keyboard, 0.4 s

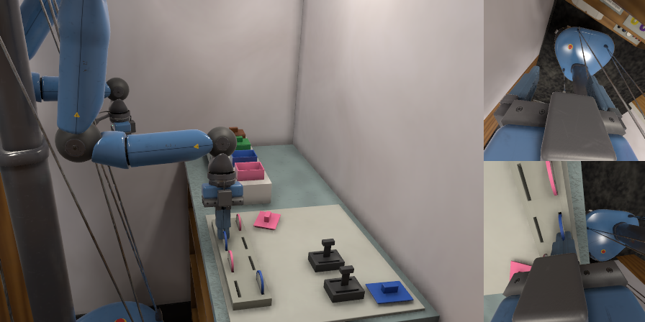R -32 572 879, 4 97 -26, -98 -1 -20, 4. L -387 552 1315, 0 100 0, 44 0 -90, 94. Base. Camera 617, 1 40 92, 100 -2 0

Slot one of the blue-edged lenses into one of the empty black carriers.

R> r6 x4
